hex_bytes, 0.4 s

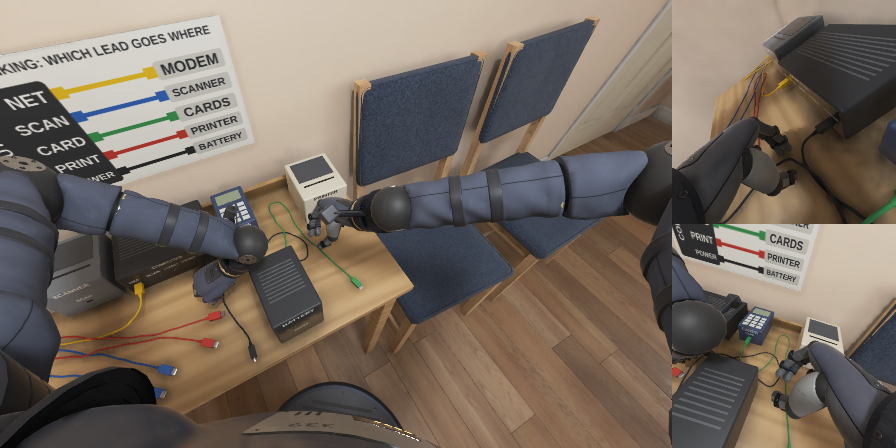R -38 523 338, -38 91 -17, -41 0 91, 20, tips 15 29 124, 24 64 125, 7 65 126, -10 40 66, -21 39 60. L -280 659 285, -6 99 13, 92 1 38, 26, tips 15 -26 125, 23 -68 125, 7 -67 125, -10 -41 65, -22 -39 57. Base. Head 9 54. Camera 685, 0 81 58, 100 0 0

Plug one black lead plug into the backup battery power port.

800800800800800800C988008008008008008008008008008008008008008008007C37D5704800800800BB18008008007FB80D7FF80080080080080E80E80B7FD80C800800800800800
